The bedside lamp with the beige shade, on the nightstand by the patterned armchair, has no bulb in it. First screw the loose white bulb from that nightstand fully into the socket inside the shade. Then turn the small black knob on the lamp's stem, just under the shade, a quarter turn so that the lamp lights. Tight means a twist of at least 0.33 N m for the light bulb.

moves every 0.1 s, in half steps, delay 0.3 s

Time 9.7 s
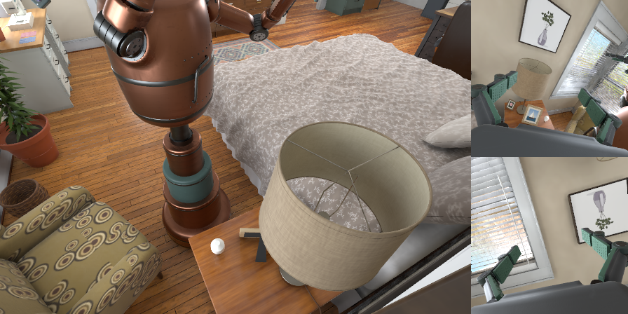C547 R427522341547518414588499548138e473488432 L553553476495513401401489503138e537616586

hold
R500502500 L500502500
R500510500e500510500 L500510500e499504510
R500522500e500522500 L500522500e498512514
R500536500e500538500 L500536500e498522520
R500546500e500546500 L500546500e498536517
R500558500e500550497 L500558500e494546519
R500562500e498552496 L498562499e492550515
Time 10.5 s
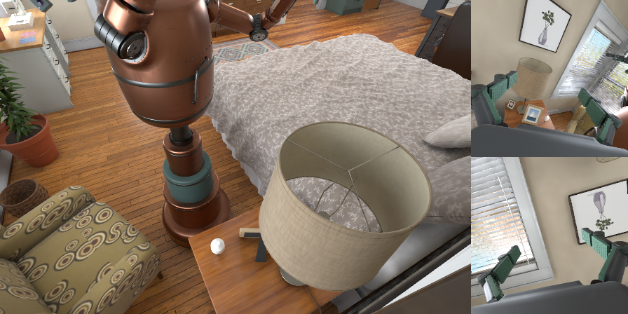C547 R427524341547518414588499548138e473489432 L553555476495513401401489503138e537617587

R498562499e500552494 L498562499e492552515
R498558499e500552497 L500558500e496550510
R498554499e500552497 L500556500e499548510
R500552500e501554498 L500552500e501546508
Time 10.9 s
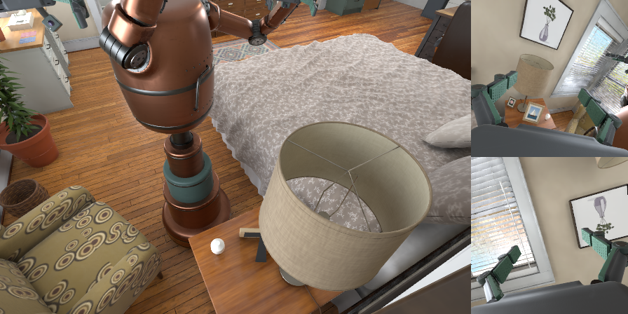C547 R428533341547518413588499548138e473497432 L553565476495513401401489503138e536624590

R500552500e501554498 L500552500e502546507
R500554500e501554498 L500552500e502548507
R500556500e501554498 L500556500e499550507
R500554500e501554498 L500554500e502548507
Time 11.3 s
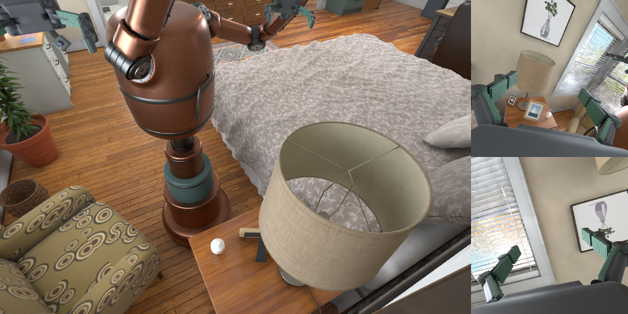C547 R428544341547518414588499548138e473508431 L553576476495513401401489503138e535634593

R500552500e501554498 L500554500e502550507
R500552500e501554498 L500552500e502550507
R500554500e503554497 L500554500e502550507
R500556500e501552496 L500556500e502550507
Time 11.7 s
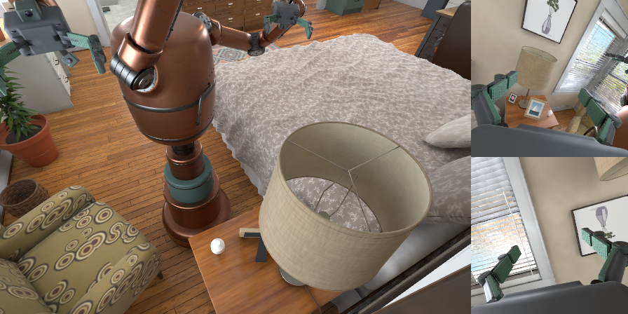C547 R428552341547518413588499548138e473515431 L553584476495513401401489503138e535640593

R500554500e501552496 L500554500e502548507
R500552500e500550497 L500552500e502548507
R500552500e501550496 L499552502e502546507
R498552499e501550496 L497550500e503546508
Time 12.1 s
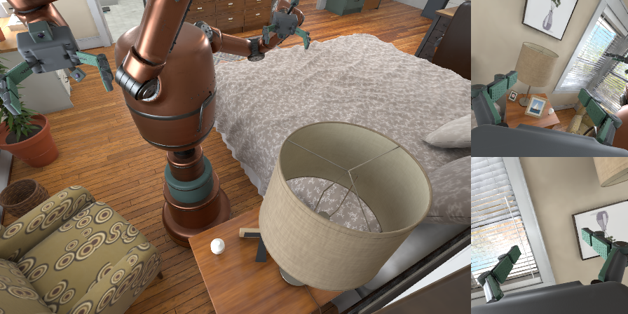C547 R428562341547518414588499548138e474526430 L553594476495513401401489503138e536651595

R497552500e501552496 L497550500e503544508
R497546500e503552500 L498544499e509540508
R499536502e502546501 L500534500e509532508
R499522502e502530501 L500522500e506518508
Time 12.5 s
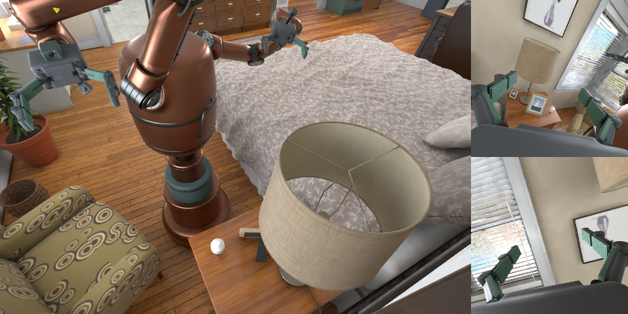C547 R428570341547518414588499548138e474533430 L553602476495513401401489503138e536657596

L499510502
L497504500
hold
R498502499
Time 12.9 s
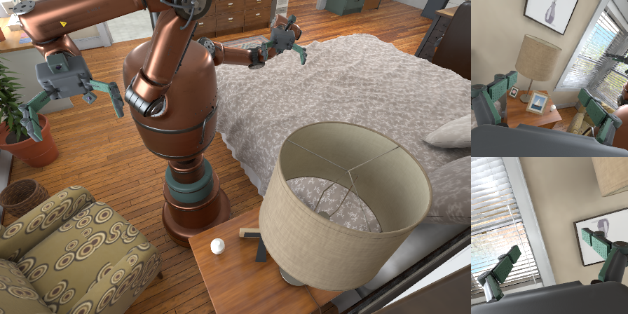C547 R428576341547518414588499548138e474541430 L553607476495513401401489503138e537663597

hold
hold
R512482492493504505460 L496504499501500498460
R529460483482510511460 L494510498503500500460
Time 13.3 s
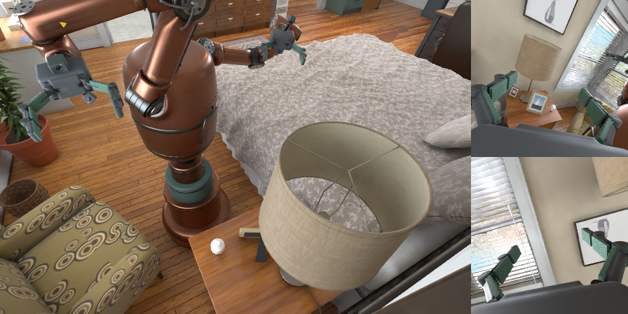C547 R427576341547518413588499548138e474541430 L553608476495513401401489503138e537663598

R562428469469514520460 L490518499506500500460
R593408464458516527460 L493524502506500500500
R621396465448516532460 L489528506507500498500
R640396471441512534460 L485530511508500497500
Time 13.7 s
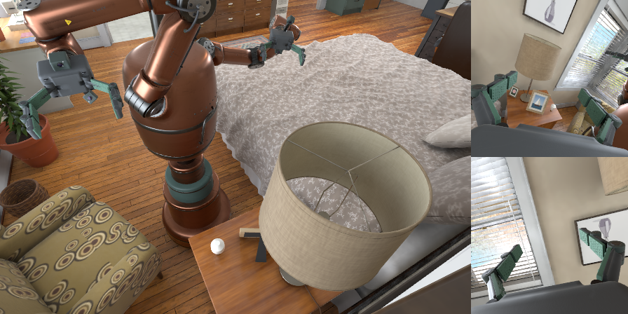C547 R430572339544515411589505545128e477543431 L552608476495514401401489503138e537663598

R650406480437510535460 L482532514510500498460
R654418489436506537461 L484534515510500498462
R649432497436504537500 L482534514510500498500
R644440506437504538500 L482536514510500498500
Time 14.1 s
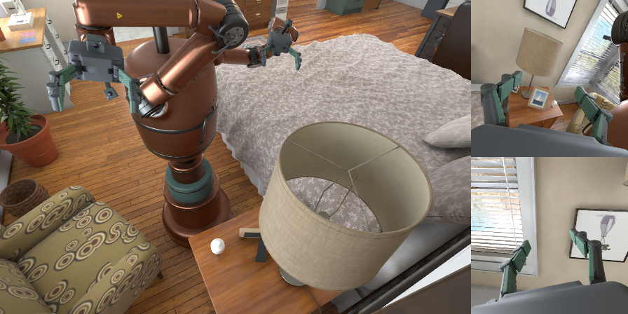C547 R450555334535495406589533532092e499563438 L550613477496518402401490503119e535663600

R633450518436504537500 L479538511510500498500
R625456527434506538500 L478544507510500498500
R619464538434506538500 L476548503510500498500
R615468545434506538500 L476552497508500499500
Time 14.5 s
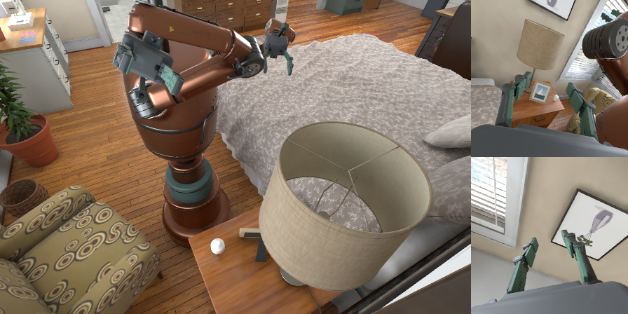C547 R475544333536470412579560512058e514589443 L548619480496524403400491502086e532663604

R611474552434506535500 L474554490508500499500
R608480562433508534500 L471558485508500499500
R607490572430508532500 L467562479508500497500
R606500580430510532500 L466568472508500497500
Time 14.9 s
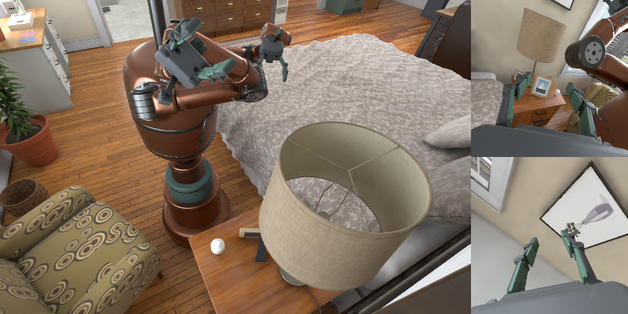C547 R495537339543449426564575484058e520614442 L544627480497529404400492501086e529664607

R604510588430508529500 L461574466510500498500
R601520594429510526500 L459578459510500498500
R599534603426508523500 L456582453510500498500
R598548610426508520500 L454586449510500498500
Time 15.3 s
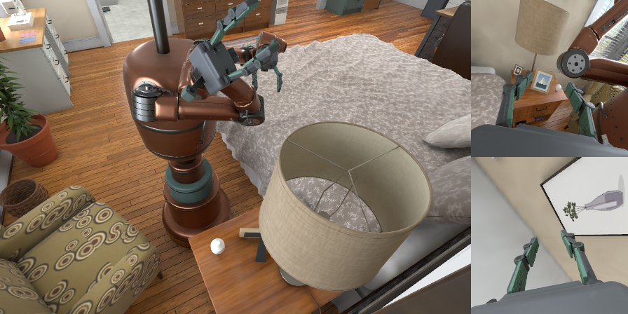C547 R514536351550432446548574452058e520638438 L539638476497533406400493500086e526666608

R594566617425508519500e424662438 L451592444510500498500
R592582623425508516500 L448594438510500498500
R585604628424508511500 L446598434510500498500
R578624630424508508500 L443602431510500498500
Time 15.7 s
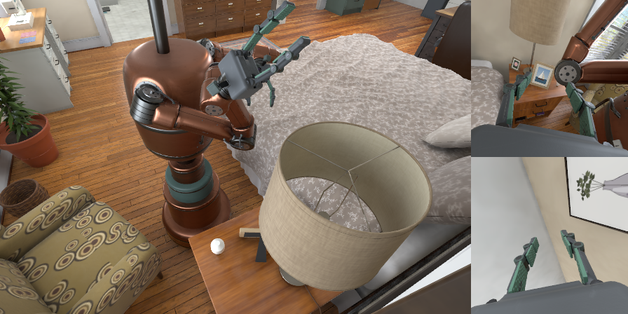C547 R530542368558423473535554423058e513664430 L532652468498538408400494500086e527668606

R565650626425510503500 L441608427510500498500
R549664620425510501500 L441606424510500498500
R528658599435508496500e300594346 L446594431510500498500
R509640577446504495500e311550337 L454580441
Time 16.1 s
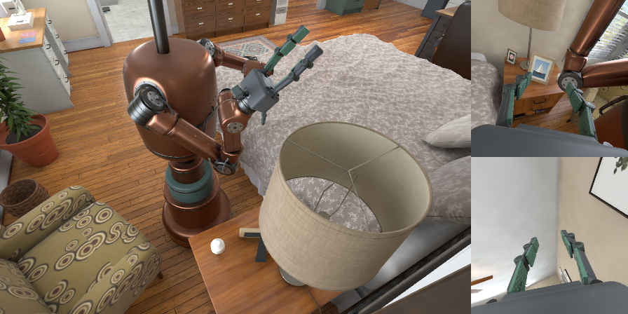C547 R545559389562422502527519406058e496690421 L523669457499543410400495499086e531675597

R498622560454502494500e323504323 L460570449507500498500
R491610553459500496500 L466564457506500500500
R486598543463500497500 L469556460506500500500
R481590531469498496500e357376300 L474550463506500500500
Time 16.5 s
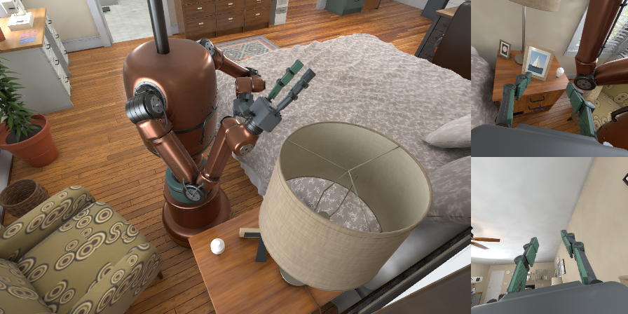C547 R549584405561425525522485404058e465709400 L514685445499547412400497499086e530687584

R478582528470496495500e386368336 L475546465
R478580528471494496500e411380377 L475544468504500498500
R462600531467490495500e418396412 L469556457504500498500
R436632534461484495500e408384420 L458578439507500498500
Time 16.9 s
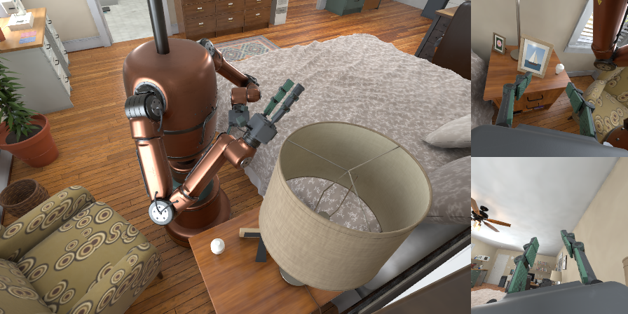C547 R547601412559430539521466408058e439701370 L509694438499549413400497499086e527695575

R408664526460476497500 L447598421510500498500
R384676508466470502500 L442606412510500498500
R372670479481470507500 L442604409510498498500
R368658448499476510500 L446600410510498498500
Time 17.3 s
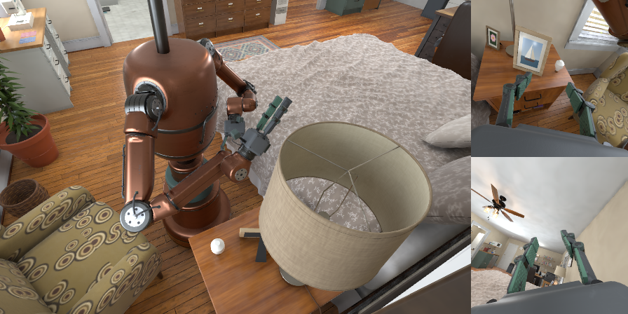C547 R540619416556437555524449417058e424683352 L503705430499552414400498499086e523700568

R371642416519488512500e403458505 L451592407510500498500
R379630386536502510500e402486521 L457586404508500497500
R388620367547518510500e403508535 L462578398507500498500
R394616357552534508500e402528547 L468568394
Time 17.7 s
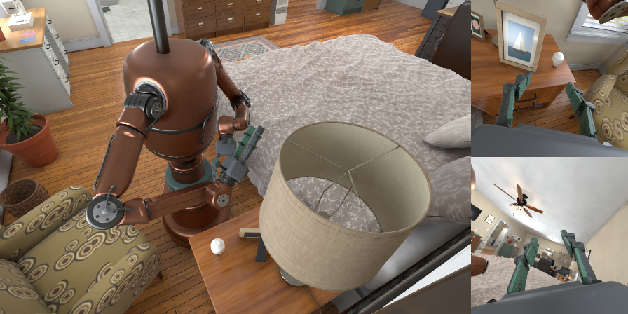C547 R519647412549445567538444426058e405664344 L494722415501556417400499499086e514710553

R394616359552546508500e402538557 L477556392
R390618364549554508500e405542566 L487542393
R387616377544556507500e410542570 L495530397
R385612391539556507500e417538571 L501516405
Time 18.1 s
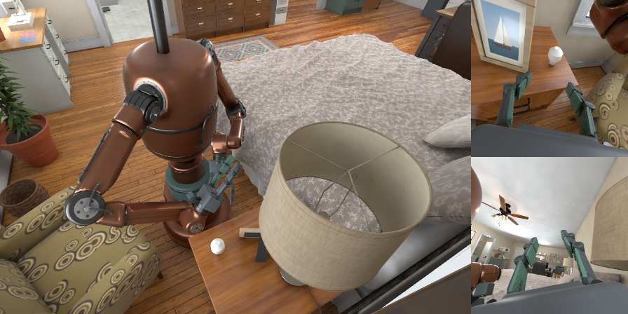C547 R498670386562433541529471409058e384664351 L487737395501560420400500499086e506713532

R395598413530550508500e430532564 L505508419
R412580436523542507500e445524553 L509500436
R439552460514530505500 L507498456
R468528482 L505496476
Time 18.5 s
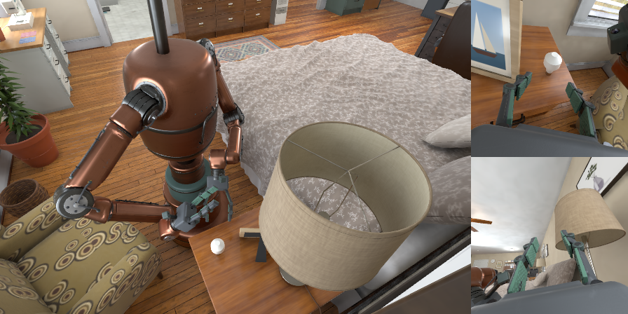C547 R481687369572431508503492400058e373668359 L486741380501560420400500499086e504711520

hold
hold
hold
hold
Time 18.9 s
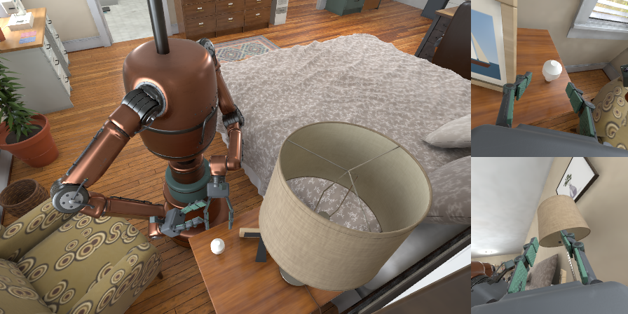C547 R471695362574433491487500401058e365671366 L487741373501560420400500499086e504708512

hold
hold
R502498501
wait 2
L501510487497502500497
L498520472496506499500
L494532455494508500500
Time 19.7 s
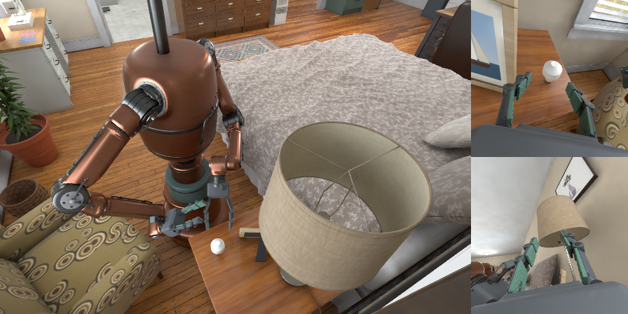C547 R471695362574433490487500401058e365671366 L487741372501560420400500499086e504708512

L492538445493510499500
L492538448493508502500
L496530456494506500500
L498524466
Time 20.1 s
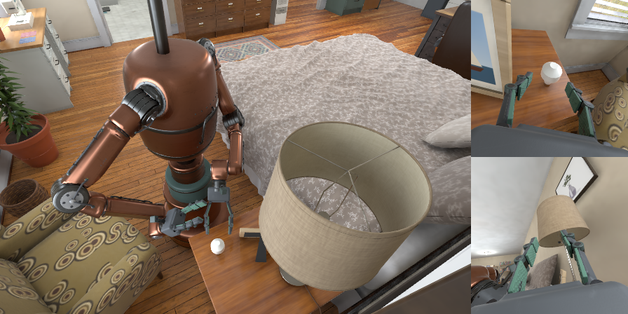C547 R471695362574433490487500401058e365671366 L487744367499558418400500502083e504707509

L498520469
L498520472
L497516473
L499512483
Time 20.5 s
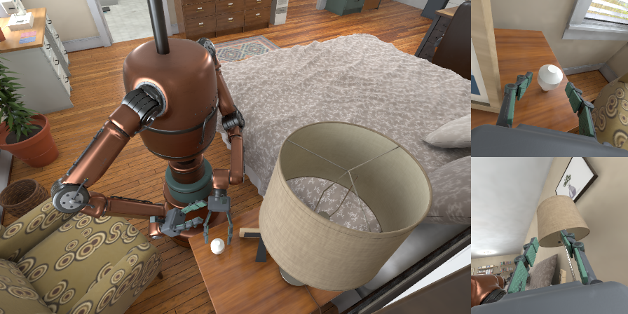C547 R471695362574433490487500401058e365671366 L486750360496556417400500505083e504703501

L499504492
hold
L502500501498500499460
L502500501500500500460
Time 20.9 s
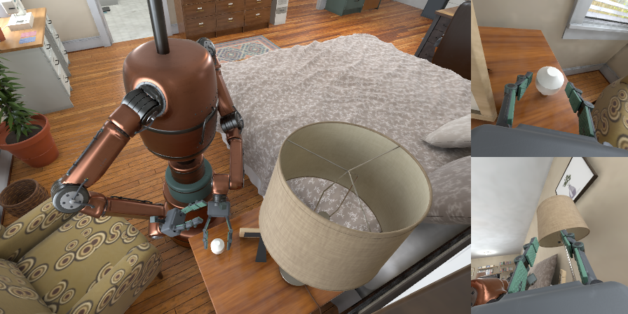C547 R471696362574433490487500401058e365671366 L485753356496556417400500505083e502700496

L500500500500500500460
L500500500500500500460
L499500502500500500466
hold
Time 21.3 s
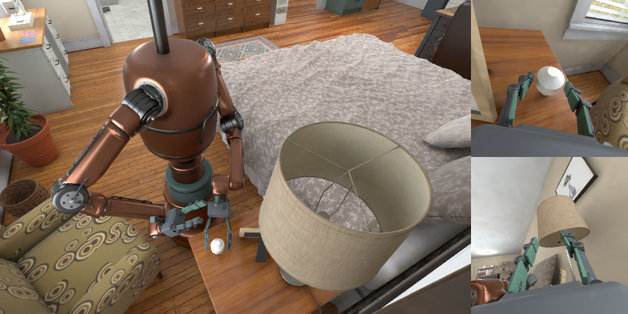C547 R471695362574433490487500401058e365671366 L486753356496555417400500505073e502700496

hold
L502500501
hold
L500498500
